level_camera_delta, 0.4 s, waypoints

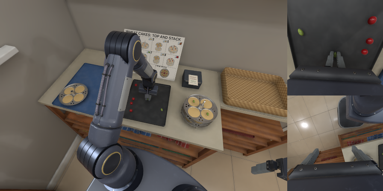R 403 473 26, 0 100 0, -89 0 45, 110. L 28 723 500, 0 100 0, -98 0 21, 10. Base. Head 27 54. Camera 739, 0 81 59, 100 0 0

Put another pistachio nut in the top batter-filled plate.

R500500500500500500500 L502498499500500500497
